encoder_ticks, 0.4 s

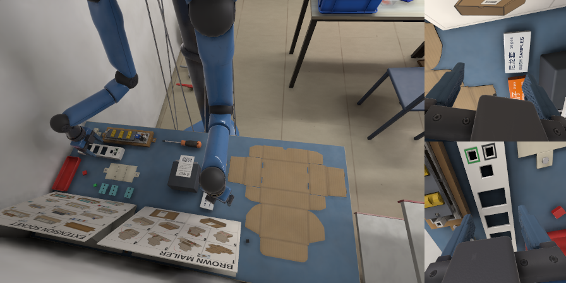R joints 11 6 96 0 -102 -119, 465 -287 57, 0 0 -100, 95 32 0, 71. L joints 25 -1 113 0 -112 -25, 388 360 107, 0 0 -100, 0 -100 0, 94. Torso joints 744. Base. Camera 504 496 921, -34 -30 -89, -50 86 -10
2168,2112,3145,2050,890,689,71,2334,2038,3334,2048,772,1762,94,744,0,0,2048

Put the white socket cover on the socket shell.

2166,2110,3128,2049,907,691,71,2334,2038,3334,2048,772,1762,94,744,0,0,2048
